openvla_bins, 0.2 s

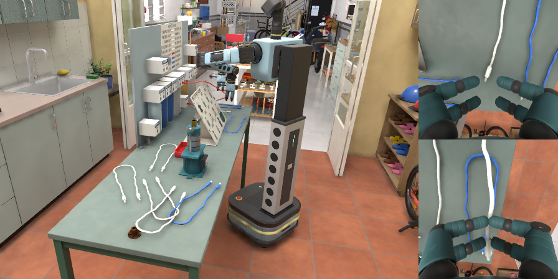R 82 -358 2393, -7 91 40, 9 -39 91, 0, tips 19 -6 108, 19 8 108, -19 11 106, -19 -11 106. L 141 -269 2235, -8 91 40, 16 -38 91, 22, tips 19 19 109, 19 -20 109, -19 -19 109, -19 19 109. Base. Camera 722, 3 -92 -40

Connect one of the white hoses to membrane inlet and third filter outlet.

128 128 128 128 128 128 0 128 128 128 128 128 128 128 128 128 128 128 128 119 150 143 128 158 139 51 128 128 128 128 128 128 128 128 128 128 128 128 128 128 128
